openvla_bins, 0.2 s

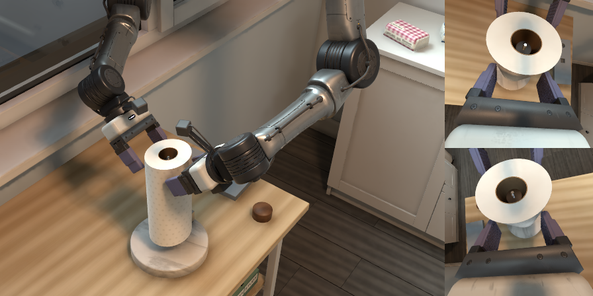R -152 16 1242, 57 82 11, -59 49 -64, 75. L -70 56 1198, -63 22 75, 59 -50 64, 75. Base. Camera 1843, 5 -77 -63

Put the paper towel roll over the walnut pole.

127 137 135 128 128 128 199 128 137 135 128 128 128 200 128 128 128
